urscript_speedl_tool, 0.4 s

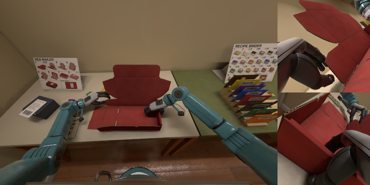R 95 550 309, -3 100 0, -100 -3 5, 59, tips 15 11 124, 21 88 125, 5 83 125. L -214 523 409, 68 61 39, -51 79 -35, 20, tips 15 -29 124, 21 -64 125, 4 -64 125. Base. Head 0 48. Camera 566, 0 74 67, 100 0 0

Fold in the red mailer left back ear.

speedl(in_tool([0.000, 0.000, 0.000, 0.00, 0.00, 0.00]), a=5) # right
rq_move(95) # right
set_thumb([0.000, -0.004, 0.000]) # right
set_index([0.000, 0.003, 0.000]) # right
set_middle([-0.002, 0.002, 0.000]) # right
speedl(in_tool([0.118, 0.020, -0.026, 0.00, 0.32, 0.34]), a=5) # left
rq_move(202) # left
set_thumb([0.000, 0.000, 0.000]) # left
set_index([0.000, 0.000, 0.000]) # left
set_middle([0.000, 0.000, 0.000]) # left
set_base([0.000, 0.000, 0.000])
set_head([0.00, 0.00])
